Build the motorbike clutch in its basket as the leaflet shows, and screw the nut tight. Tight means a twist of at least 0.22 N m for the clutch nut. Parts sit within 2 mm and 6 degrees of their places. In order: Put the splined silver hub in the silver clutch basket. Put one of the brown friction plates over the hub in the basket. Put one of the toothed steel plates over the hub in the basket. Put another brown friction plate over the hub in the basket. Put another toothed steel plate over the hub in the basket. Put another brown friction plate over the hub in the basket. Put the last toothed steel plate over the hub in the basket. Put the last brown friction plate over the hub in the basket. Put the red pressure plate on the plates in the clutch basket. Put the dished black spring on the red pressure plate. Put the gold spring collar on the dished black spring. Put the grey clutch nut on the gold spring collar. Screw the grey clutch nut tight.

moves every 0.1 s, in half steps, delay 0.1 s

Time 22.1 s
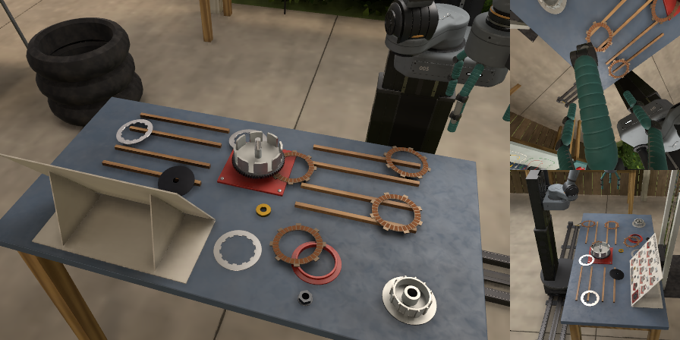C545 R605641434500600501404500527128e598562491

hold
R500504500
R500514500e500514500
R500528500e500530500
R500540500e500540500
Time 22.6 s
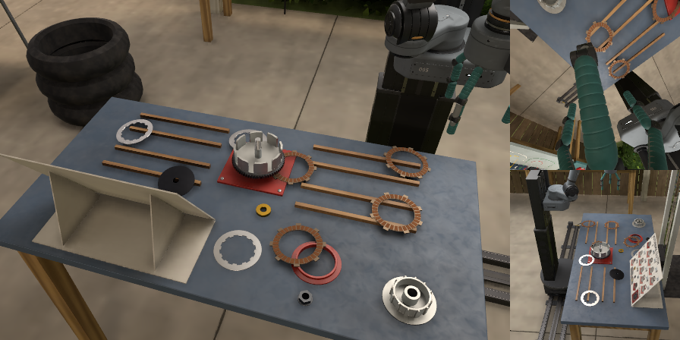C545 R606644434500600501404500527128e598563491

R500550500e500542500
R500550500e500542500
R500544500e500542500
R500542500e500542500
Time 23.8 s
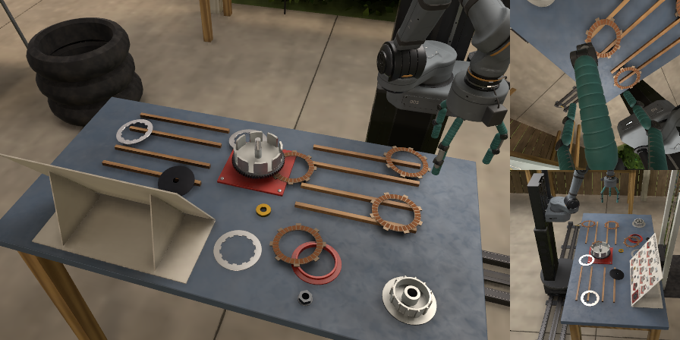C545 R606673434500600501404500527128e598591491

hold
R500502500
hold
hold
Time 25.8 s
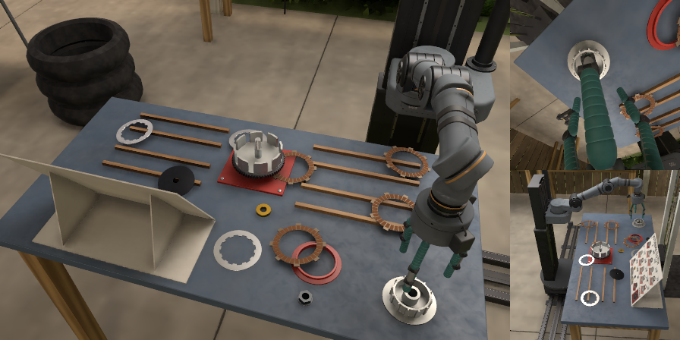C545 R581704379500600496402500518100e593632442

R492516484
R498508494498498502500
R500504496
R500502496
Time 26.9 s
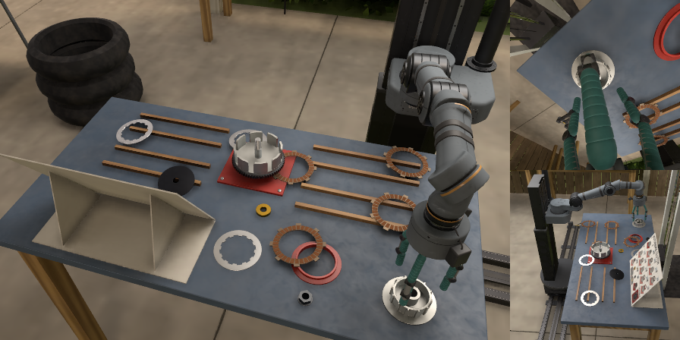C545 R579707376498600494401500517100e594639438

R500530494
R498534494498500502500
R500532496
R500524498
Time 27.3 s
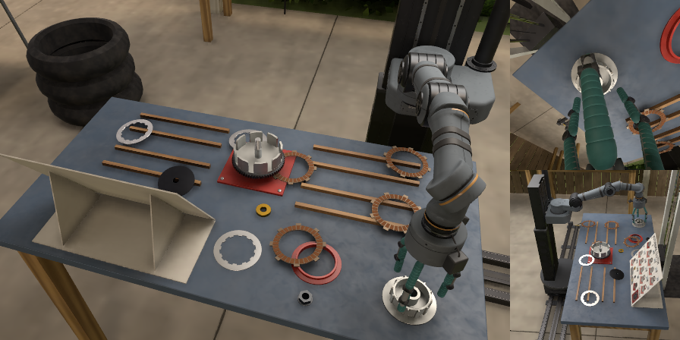C545 R579714375497600493401499517100e593640438

R498516498
R500508498
R500504500
hold
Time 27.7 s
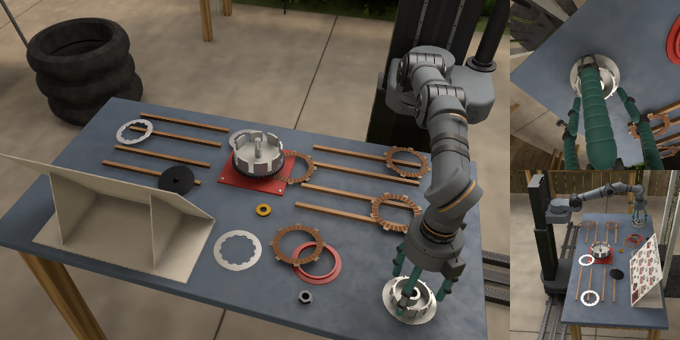C545 R579717375498600493401499517100e593641438

R500500500
hold
R500500500500500500466
R500500500
hold
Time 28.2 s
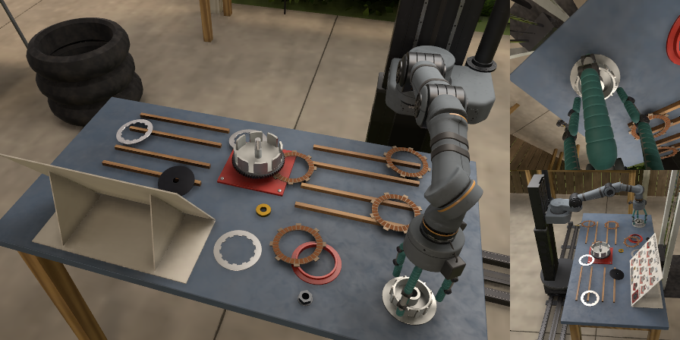C545 R579717375498600492401499517097e593640438

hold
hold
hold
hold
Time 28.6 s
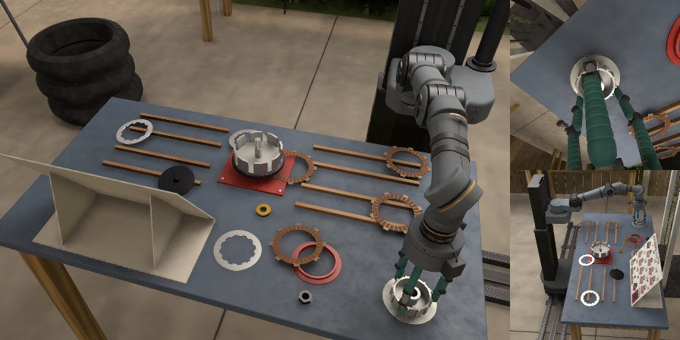C545 R579717375497600492401499517080e593640438

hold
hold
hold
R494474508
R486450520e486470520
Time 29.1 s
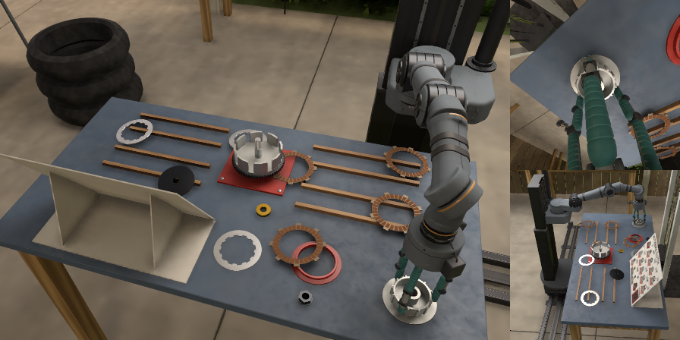C545 R579716375498600493401499517080e593640438

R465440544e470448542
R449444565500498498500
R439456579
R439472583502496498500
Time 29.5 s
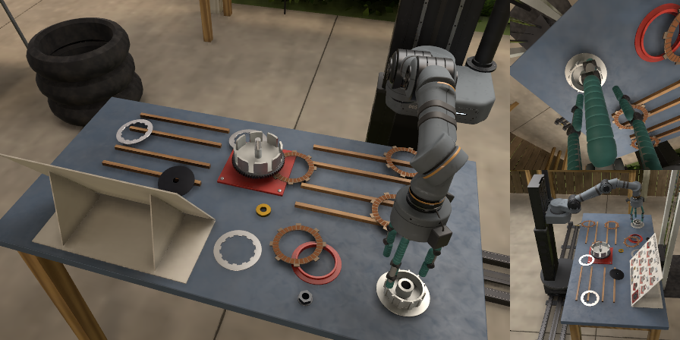C545 R571704385498600491401499516081e587629447

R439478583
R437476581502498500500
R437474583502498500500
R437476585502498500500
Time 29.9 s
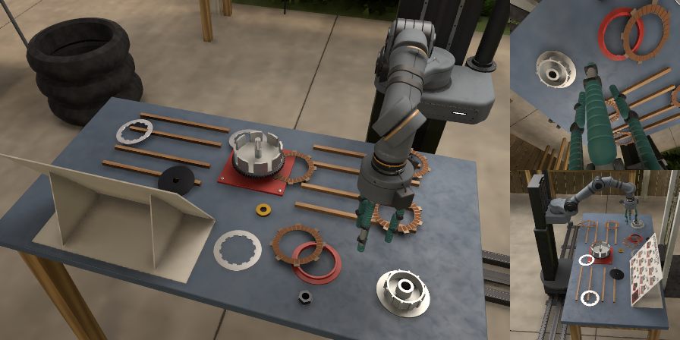C545 R557699403498600491401499514066e577617463

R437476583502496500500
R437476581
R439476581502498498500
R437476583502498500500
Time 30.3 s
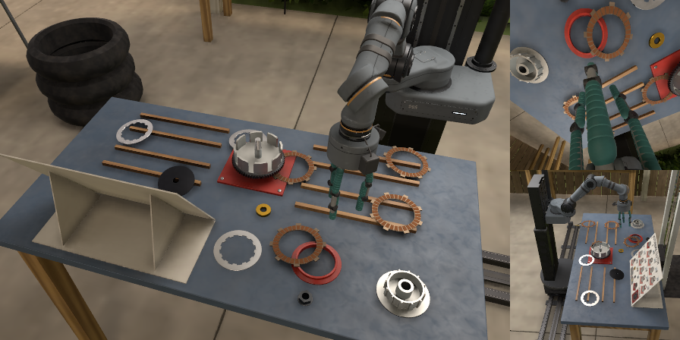C545 R543693422498600491401499512066e570609479

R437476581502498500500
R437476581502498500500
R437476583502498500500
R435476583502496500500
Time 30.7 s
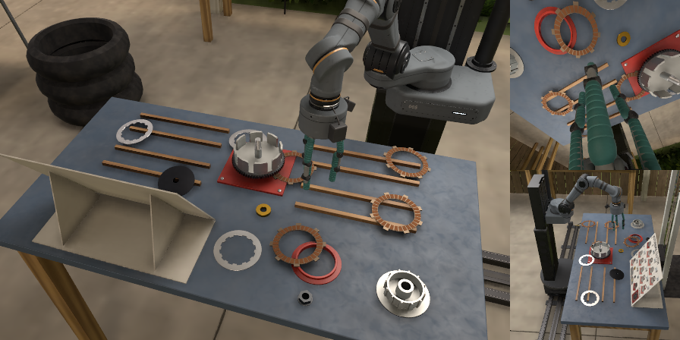C545 R529688440498600491400499510066e565604492

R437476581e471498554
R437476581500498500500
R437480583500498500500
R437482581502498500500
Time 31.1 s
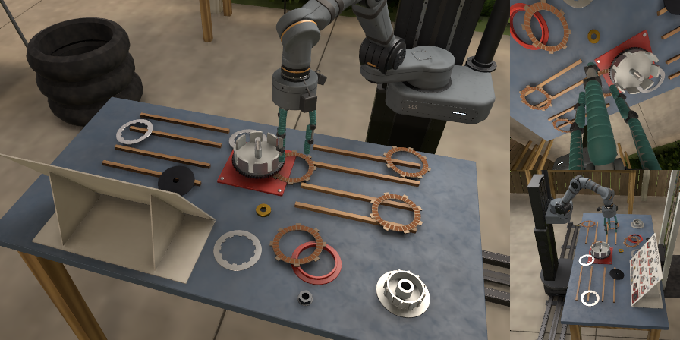C545 R515682458498600491400499507066e559603505

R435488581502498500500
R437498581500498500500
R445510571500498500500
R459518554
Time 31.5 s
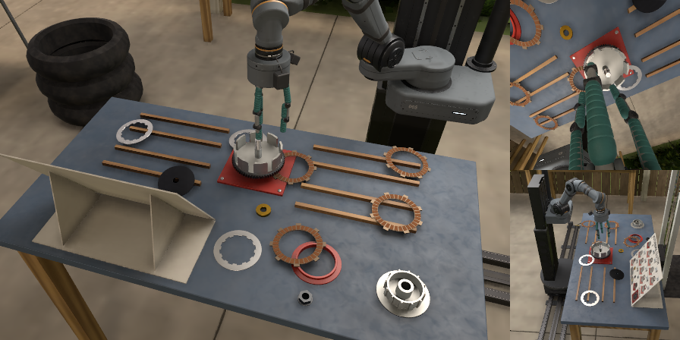C545 R502681476499600491400499505066e553603514

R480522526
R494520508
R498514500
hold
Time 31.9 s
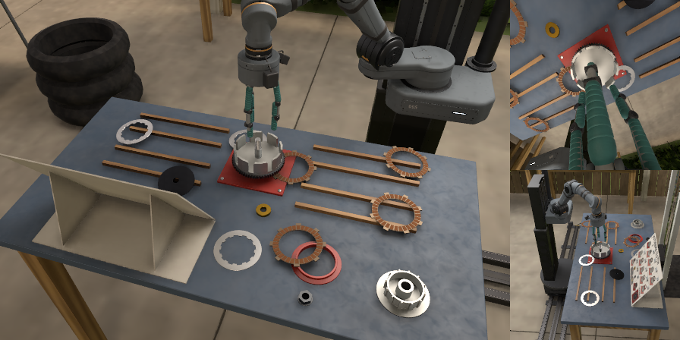C545 R498685481499600491400499505066e549605517

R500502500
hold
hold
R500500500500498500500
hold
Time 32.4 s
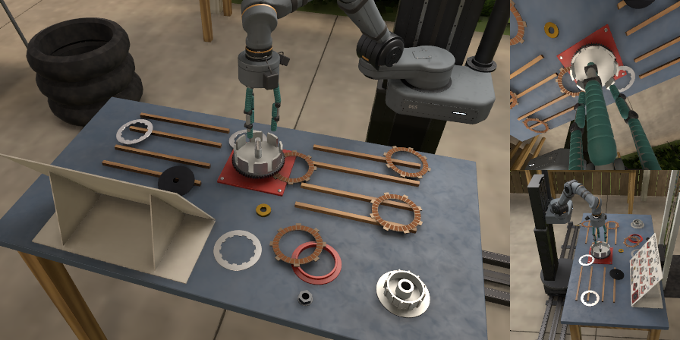C545 R498685481499600491400499505066e549605517

hold
hold
R516494478502502500500
R535492456
R551500435502502500500
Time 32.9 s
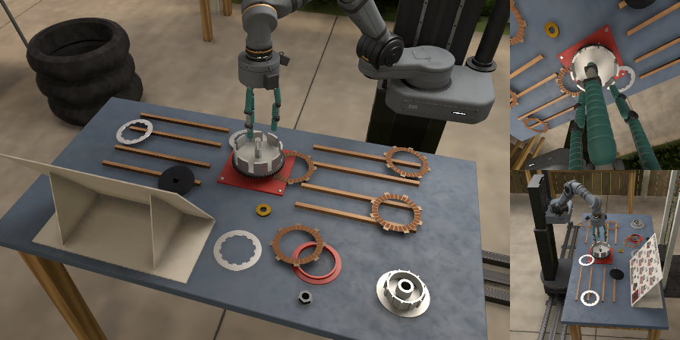C545 R499685480499600491400499505066e550604516

R561510423500502500534
R565516419500502500500
R565516419502504500500
R565518417
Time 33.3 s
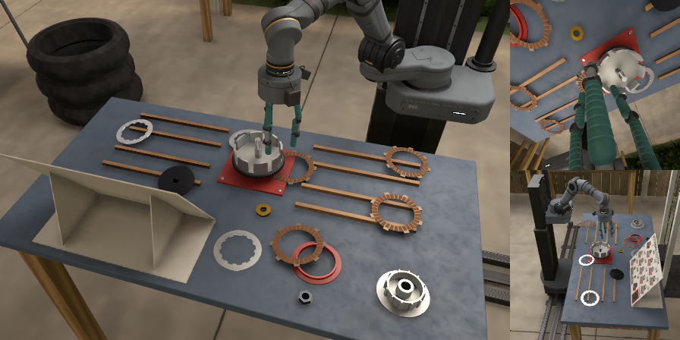C545 R511687464498600492400499506071e556603508

R563518417500502500500
R563518419500502498500
R563518419502502498500
R563518419500502500500e521518444
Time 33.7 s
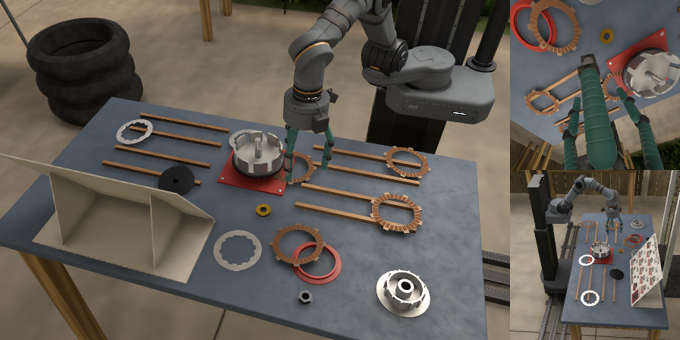C545 R525690446499600494400499509100e561604496

R565520419500504500500
R563518421
R563518417500502500500
R565518417500502500500
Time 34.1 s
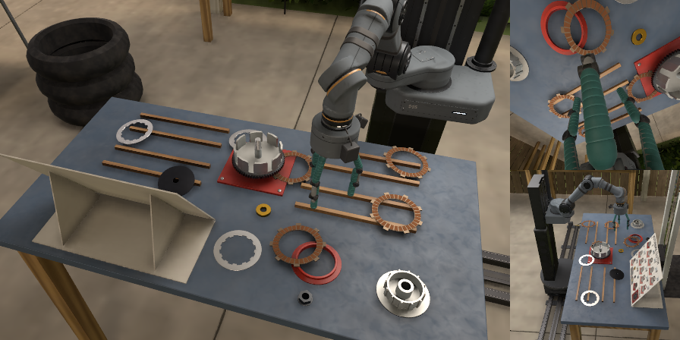C545 R539695428499600495401499511100e567609482

R565518419500502500500
R563518421500502500500
R563518419500504500500
R563520417
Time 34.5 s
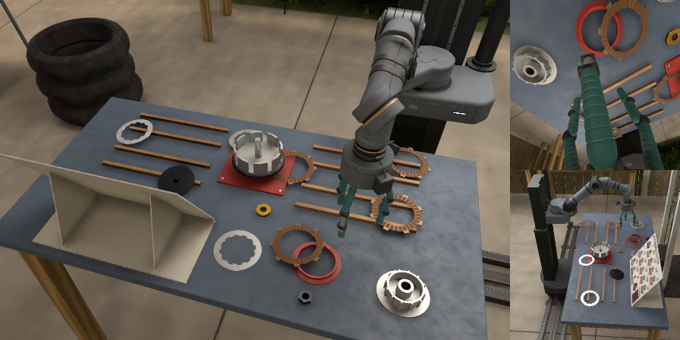C545 R553699410499600497401499513100e574615467

R563520419500502500500
R565518419500502500500
R561518419500502500500
R553518429500502500500
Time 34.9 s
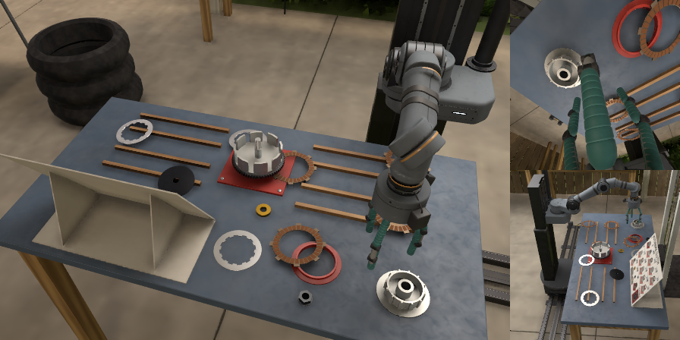C545 R567703392499600498401500516100e583626451

R541518444
R524516464
R510514482
R500508494
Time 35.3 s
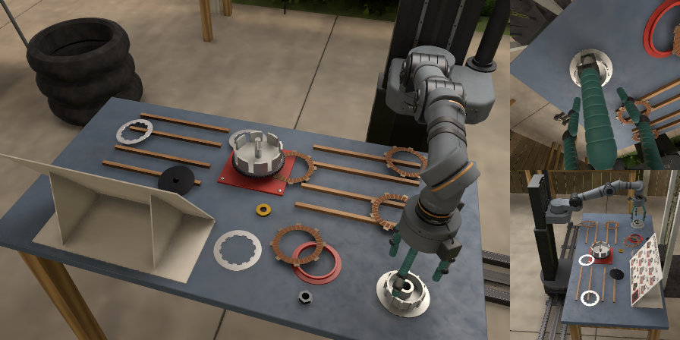C545 R577707380499600498401500517100e592639438

R498504496
R500502498
hold
hold
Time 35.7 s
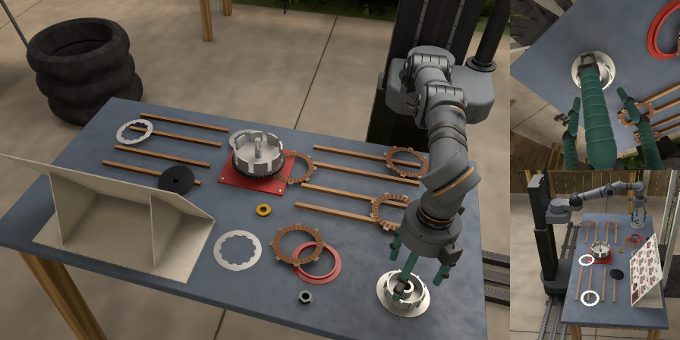C545 R577708379499600498401500517100e592640437

hold
hold
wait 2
R500516498498502500500
R498530498
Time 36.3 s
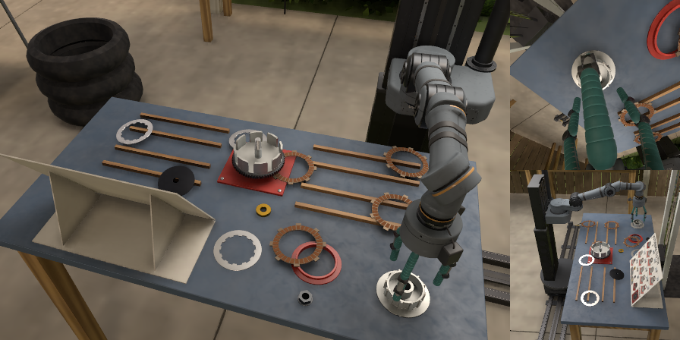C545 R577709379499600498401500517100e592640438

R496536498
R498532498
R500526498
R500520500e494512502
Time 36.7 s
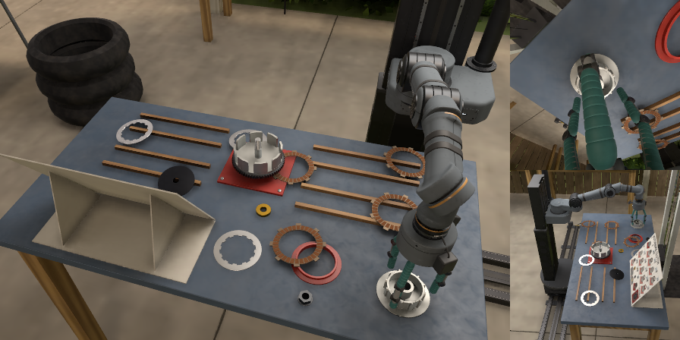C545 R576716379499600497402500517100e591641438

R500512500
hold
hold
hold
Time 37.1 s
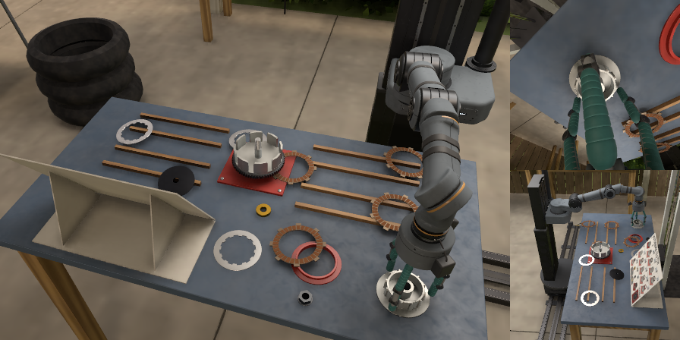C545 R576718379499600497402500518100e590643438

R500500500500500500466
hold
hold
hold
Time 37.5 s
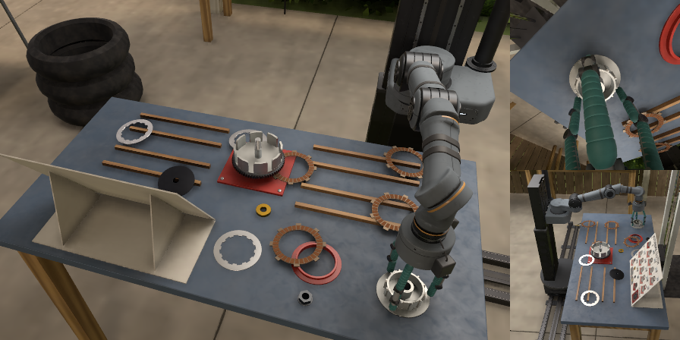C545 R577718379499600497402500518092e590643438

hold
hold
hold
hold
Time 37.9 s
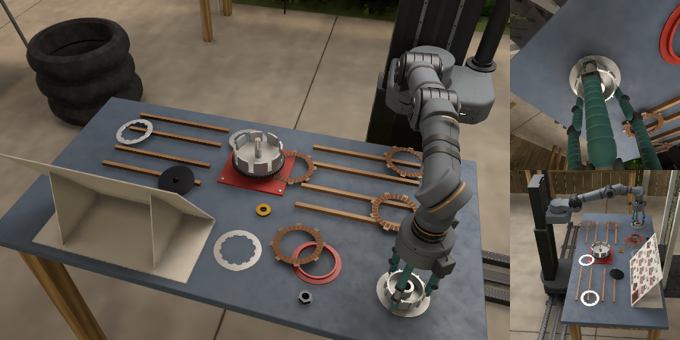C545 R577718379499600497402500518080e590643438

hold
hold
R496482504
R492462510
R486454518
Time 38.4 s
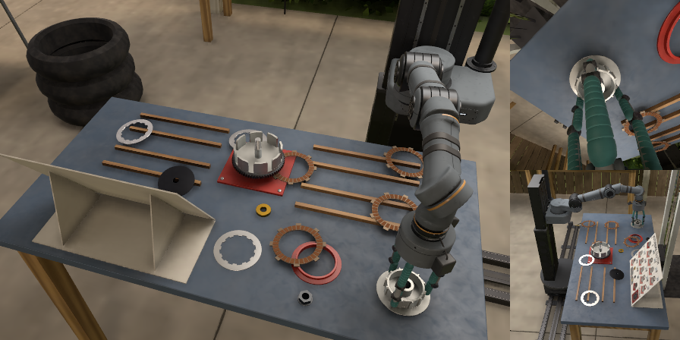C545 R576716379499600497402500517079e590642439

R484460524
R486472518
R492484512
R498492506
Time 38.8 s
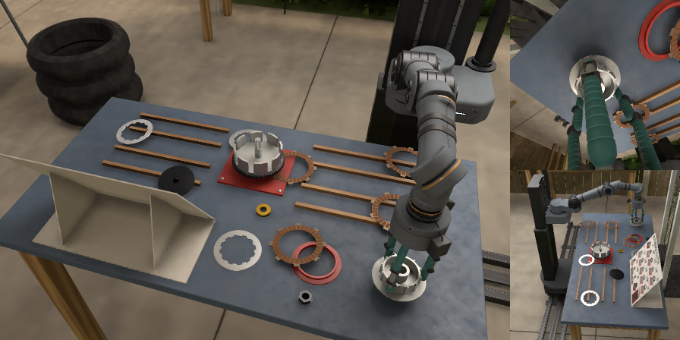C545 R573708383499600497402500518079e588635442

hold
hold
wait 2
R486480518
R472462538500498500500
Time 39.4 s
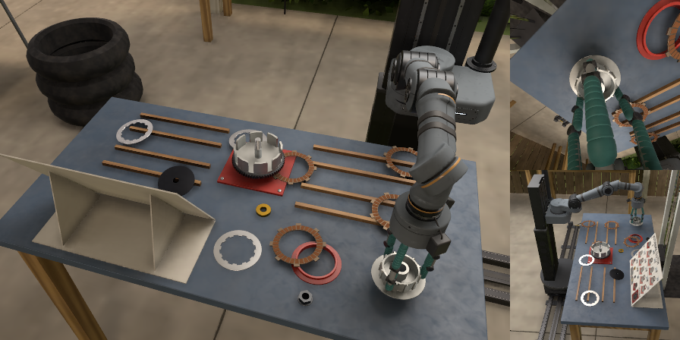C545 R573708384499600497402500517079e587634443

R451460561
R441472577500498498500
R435480585500496498500
R435482587e453460575
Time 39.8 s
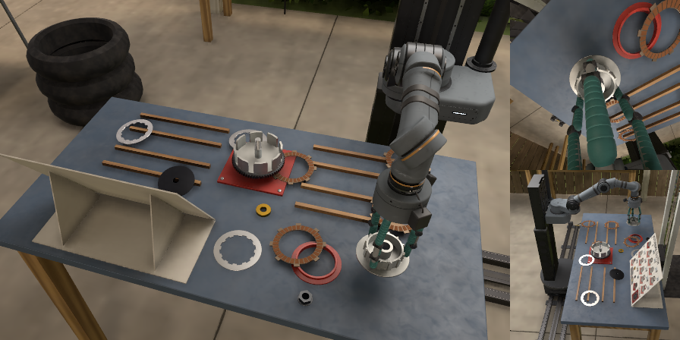C545 R563701395499600496401499516079e580623455

R435482587502498500500
R435482585502498500500
R435484585502496500500
R435484585502496500500
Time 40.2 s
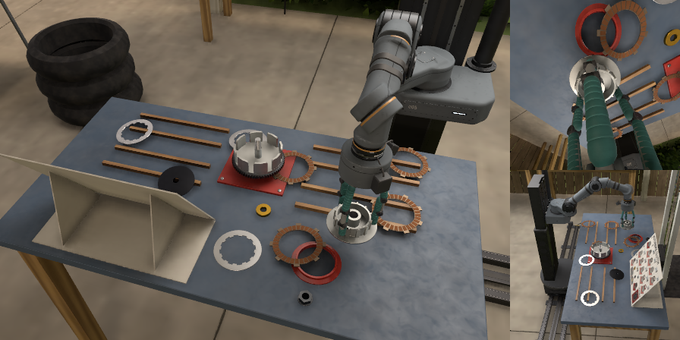C545 R549697415499600496401499514079e571614472

R433484587502498500500
R433484585502498500500
R435484585502498500500
R433484587502496500500
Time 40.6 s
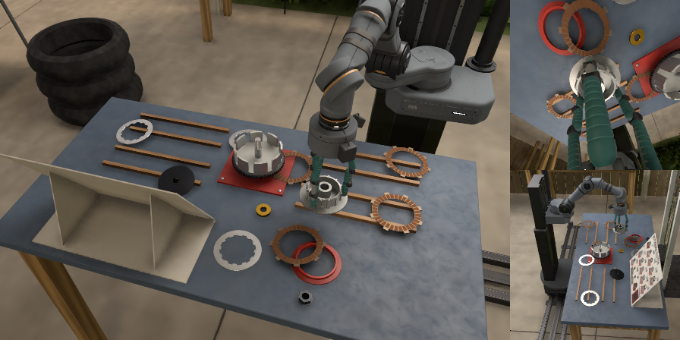C545 R534694433499600496401499511079e564608486

R433484587
R435484585500498500500
R435484585500498500500
R435484585502498500500
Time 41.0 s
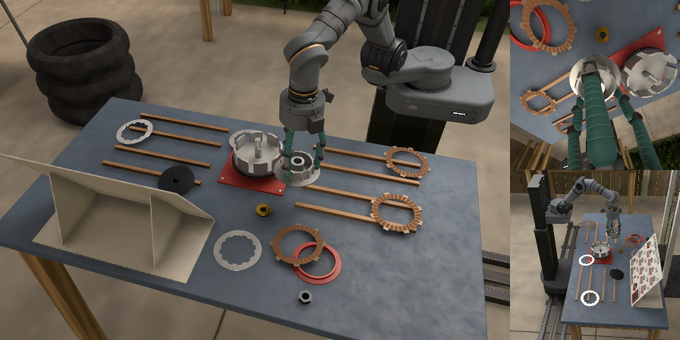C545 R520690452499600496400500509079e558605499

R433484585502496500500
R435484583
R443486575500498502500
R451490563
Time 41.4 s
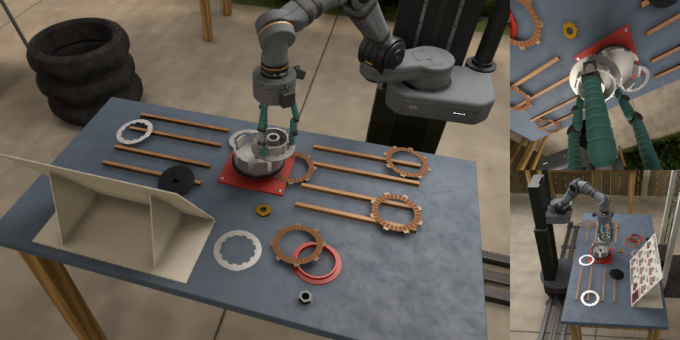C545 R505687471500600496400500506079e552605509

R468496540
R482502522
R494504508
R500502502e496504506
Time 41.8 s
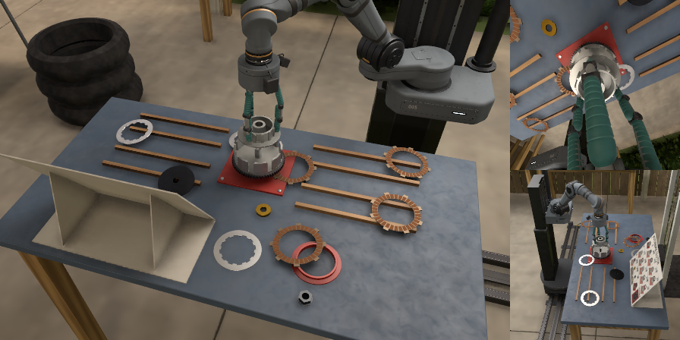C545 R498686481499600496400499505079e548606514

R500500500
R500500500500498500500
hold
hold
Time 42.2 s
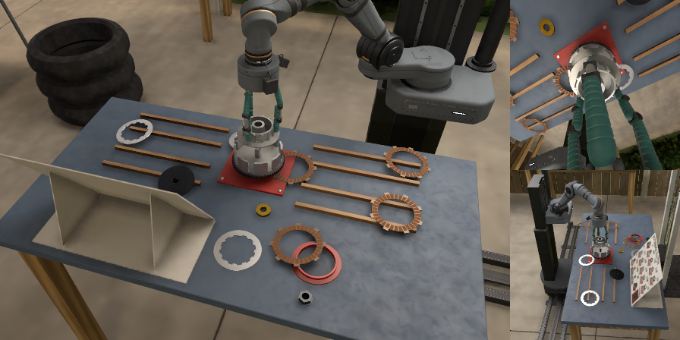C545 R497687481499600496400499505079e548606515

hold
hold
hold
R500506498500500498500
R498512496
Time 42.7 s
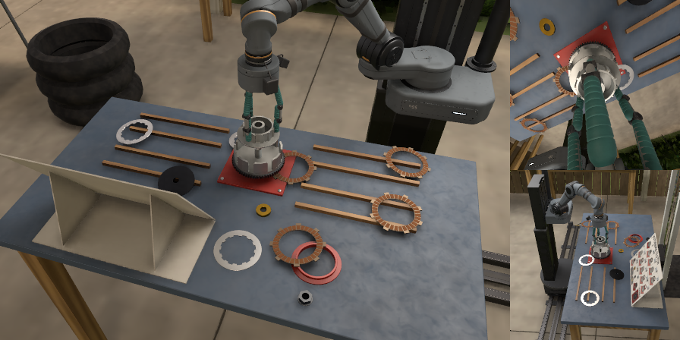C545 R497687481499600496400499505079e548606515

R498512496
R500508496500502498500
R500508498
R500510500500500500500
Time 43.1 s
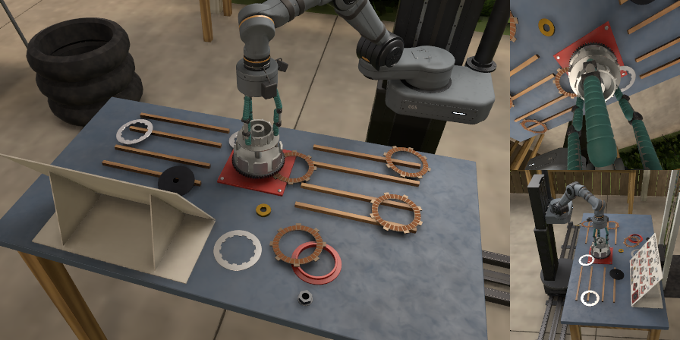C545 R497689480501600497400501505079e546608514

R500516500
R502520500
R500526502
R500528500
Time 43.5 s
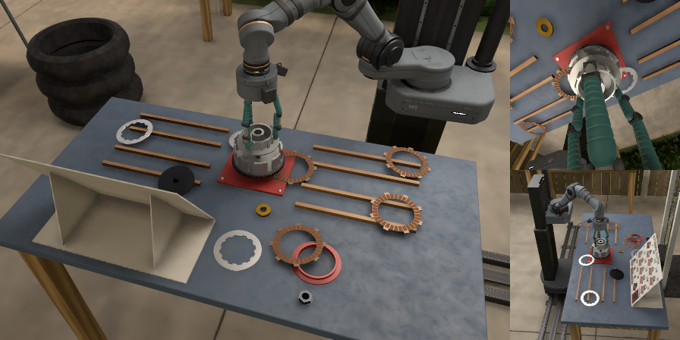C545 R497694480501600497400501505079e546609514

R500522500
R500514500
R502506500
R502502500
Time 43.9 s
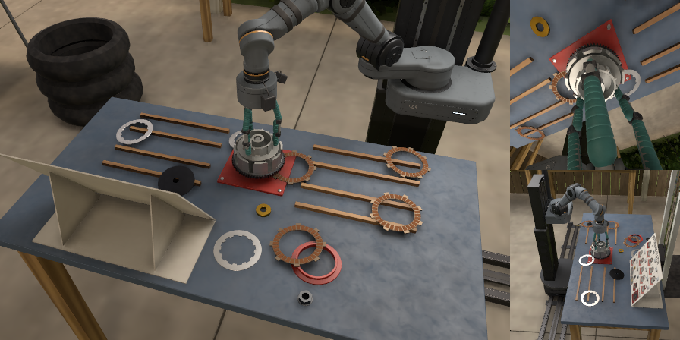C545 R497698480501600497400501505079e545610513

hold
R500500500
hold
hold
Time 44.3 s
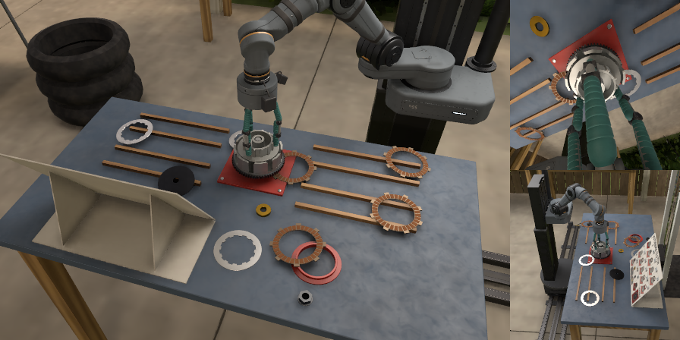C545 R497699480501600497400501505079e545610513

R500514500
R500530500
R500534500
R502526500
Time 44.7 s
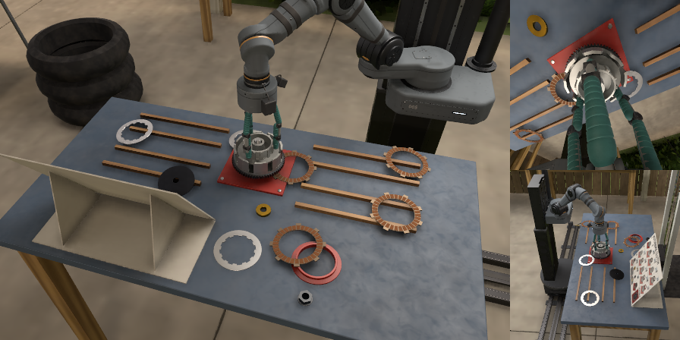C545 R497702480501600497400501505079e544611513

R502514500
R500504500
hold
hold
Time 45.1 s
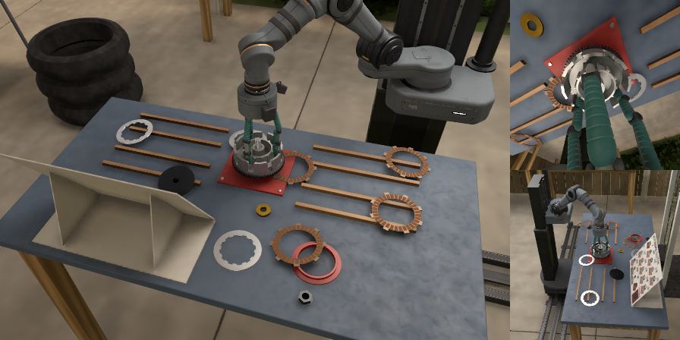C545 R497706480501600497400501505079e543612513

R500500500502500500514
R502500500502500500508
hold
hold
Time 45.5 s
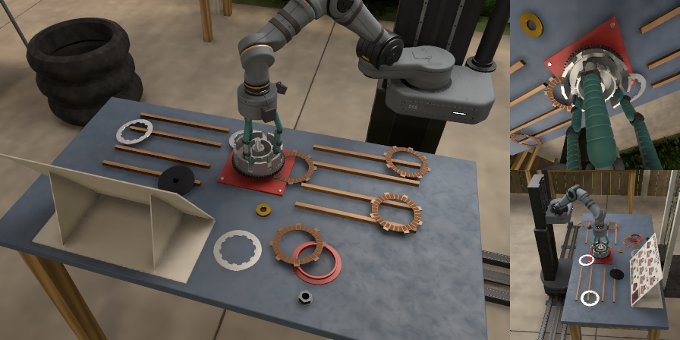C545 R497706480501600498400501505087e543612512

hold
hold
R500472500
R500440500
R506414496500498502500
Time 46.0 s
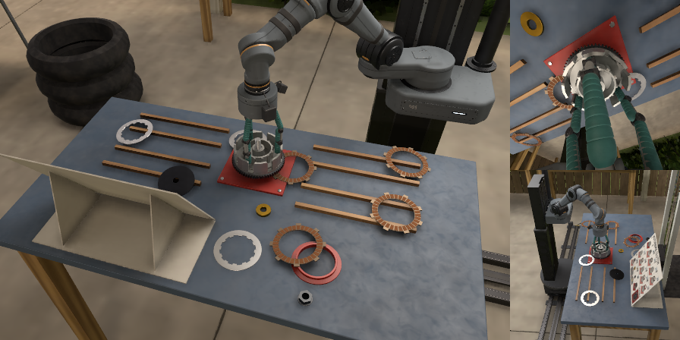C545 R497704480501600498400501505087e544611512

R518408488500498500500
R544436471500496500500
R569472453502494500460
R585500443502492498460
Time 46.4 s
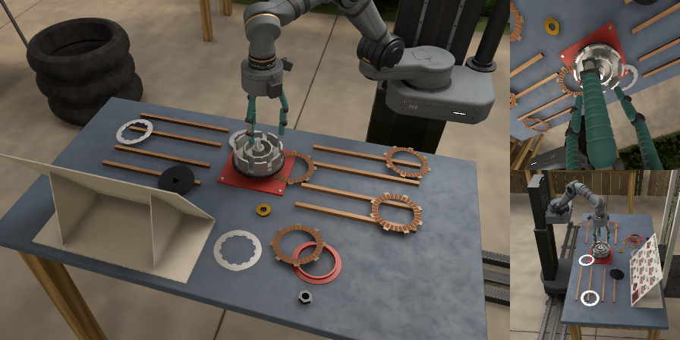C545 R502687477500600497400500504087e550605513

R589518441502492498460
R587528443502492500460e536492478
R585530445502492500500
R585532445500494498500
